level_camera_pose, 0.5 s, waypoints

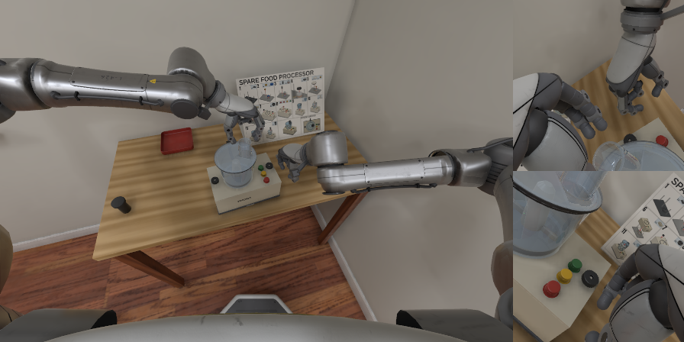R 102 532 410, 0 100 0, -48 0 88, 15, tips 16 29 122, 18 73 124, 7 47 80, -11 44 71. L -35 401 441, 1 100 0, -93 1 -36, 52, tips 13 -17 134, 26 -84 135, 7 -85 136, -11 -43 71. Base. Head 0 52. Camera 686, 0 79 62, 100 0 0
R526633352500600500452500588015t500500500i500500500m500500500r500500500 L491600360501600500407501464052t500500500i500500500m500500500r500500500 B500500500 E500500

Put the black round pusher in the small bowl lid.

R525633352499600500452500588015 L491597360501600500407501464052t500501500
